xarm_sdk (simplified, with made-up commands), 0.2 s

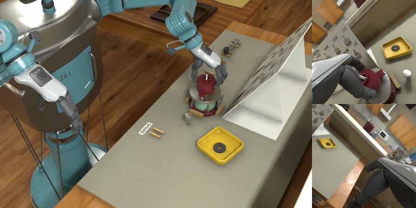R 433 -305 316, 0 0 -100, 100 0 0, 96, tips 15 -12 123, 21 106 124, 4 106 125. L 572 194 128, 0 -1 -100, -97 -23 0, 58, tips 15 -5 124, 24 -78 125, 7 -79 125. Base. Camera 993 -702 944, -42 60 -68, 83 55 -3
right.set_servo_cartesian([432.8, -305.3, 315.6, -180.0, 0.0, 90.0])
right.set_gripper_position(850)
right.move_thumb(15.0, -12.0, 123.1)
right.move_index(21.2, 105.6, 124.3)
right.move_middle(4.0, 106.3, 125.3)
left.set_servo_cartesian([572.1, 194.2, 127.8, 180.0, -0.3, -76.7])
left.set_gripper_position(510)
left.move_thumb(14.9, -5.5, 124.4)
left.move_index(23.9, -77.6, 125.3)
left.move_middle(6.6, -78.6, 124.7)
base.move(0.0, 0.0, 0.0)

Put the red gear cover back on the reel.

left.set_servo_cartesian([572.2, 194.1, 122.2, 180.0, -0.3, -76.7])
left.set_gripper_position(380)
left.move_thumb(15.9, -19.9, 123.5)
left.move_index(22.9, -68.6, 123.7)
left.move_middle(6.6, -73.7, 123.8)
base.move(-0.1, 0.2, 0.0)
